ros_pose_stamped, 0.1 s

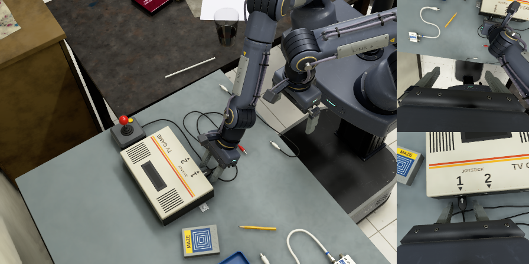R 600 2 28, 50 -3 -87, -6 -100 0, 47. L 424 137 324, 0 0 -100, 0 -100 0, 110. Camera 962 627 1345, -26 -48 -84, -81 58 -7
right_pose: {position: {x: 0.6005, y: 0.0019, z: 0.0284}, orientation: {x: 0.965, y: -0.031, z: 0.259, w: 0.008}}
right_gripper: {position: 0.0471}
left_pose: {position: {x: 0.4237, y: 0.1366, z: 0.3240}, orientation: {x: 1.000, y: 0.000, z: -0.001, w: 0.000}}
left_gripper: {position: 0.1100}

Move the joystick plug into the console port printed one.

right_pose: {position: {x: 0.6006, y: 0.0019, z: 0.0281}, orientation: {x: 0.966, y: -0.031, z: 0.258, w: 0.008}}
right_gripper: {position: 0.0549}
left_pose: {position: {x: 0.4244, y: 0.1368, z: 0.3237}, orientation: {x: 1.000, y: 0.000, z: -0.001, w: 0.000}}
